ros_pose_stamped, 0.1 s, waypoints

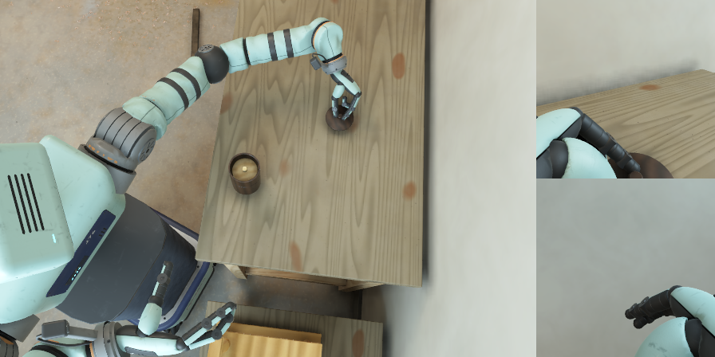R 409 62 1323, 6 99 -8, 100 -6 4, 81, tips 13 -10 103, 18 89 104, 3 90 105. L 437 602 894, 14 -70 -71, -98 -20 0, 2, tips 12 -28 104, 13 -48 106, 5 -37 57. Camera 503 84 1893, -14 26 -95, 88 48 0
right_pose: {position: {x: 0.4094, y: 0.0623, z: 1.3226}, orientation: {x: -0.525, y: -0.514, z: -0.504, w: 0.455}}
right_gripper: {position: 0.0806}
right_thumb: {thumb_x: 0.0126, thumb_y: -0.0103, thumb_z: 0.1033}
right_index: {index_x: 0.0178, index_y: 0.0890, index_z: 0.1043}
right_middle: {middle_x: 0.0034, middle_y: 0.0896, middle_z: 0.1053}
left_pose: {position: {x: 0.4370, y: 0.6020, z: 0.8937}, orientation: {x: 0.715, y: -0.584, z: 0.296, w: 0.244}}
left_gripper: {position: 0.0021}
left_thumb: {thumb_x: 0.0124, thumb_y: -0.0279, thumb_z: 0.1044}
left_index: {index_x: 0.0132, index_y: -0.0483, index_z: 0.1060}
left_middle: {middle_x: 0.0054, middle_y: -0.0368, middle_z: 0.0571}

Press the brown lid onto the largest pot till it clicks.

right_pose: {position: {x: 0.4090, y: 0.0617, z: 1.3227}, orientation: {x: -0.524, y: -0.514, z: -0.505, w: 0.455}}
left_pose: {position: {x: 0.4370, y: 0.6015, z: 0.9124}, orientation: {x: 0.715, y: -0.585, z: 0.294, w: 0.245}}
left_gripper: {position: 0.0000}
left_thumb: {thumb_x: 0.0124, thumb_y: -0.0329, thumb_z: 0.1033}
left_index: {index_x: 0.0139, index_y: -0.0430, index_z: 0.1046}
left_middle: {middle_x: 0.0054, middle_y: -0.0367, middle_z: 0.0559}
